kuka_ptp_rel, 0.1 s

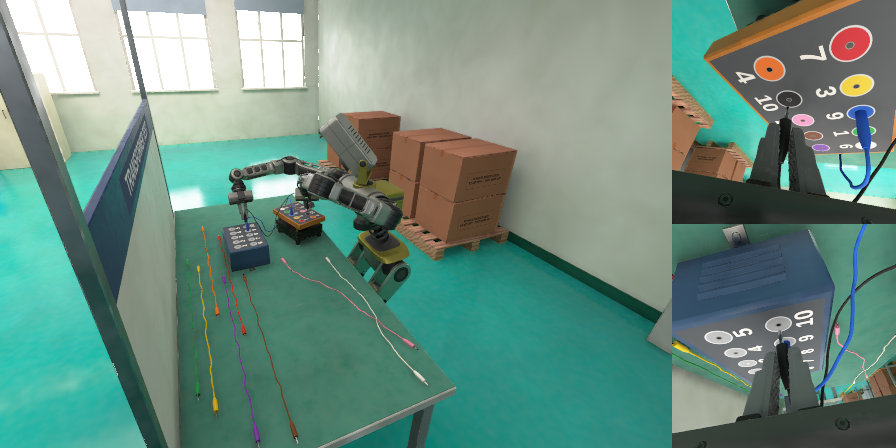R joints 102 53 -105 65 138 -81 -83, 527 -279 150, 0 64 -77, -100 0 0, 10. L joints 119 -9 -99 99 124 -39 -12, 224 -234 178, -20 -54 -82, 94 -34 0, 10. Torso joints 336. Base. Camera 734 1214 858, -37 -81 -46, -91 41 2

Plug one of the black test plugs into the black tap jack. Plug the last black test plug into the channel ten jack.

R: PTP_REL {A1 -0.28, A2 -0.13, A3 0.06, A4 -0.07, A5 -0.03, A6 0.22, A7 -0.09}
R: GRIP(0.4)
L: PTP_REL {A1 -0.26, A2 0.05, A3 -0.36, A4 0.21, A5 -0.33, A6 0.34, A7 0.03}
L: GRIP(0.0)
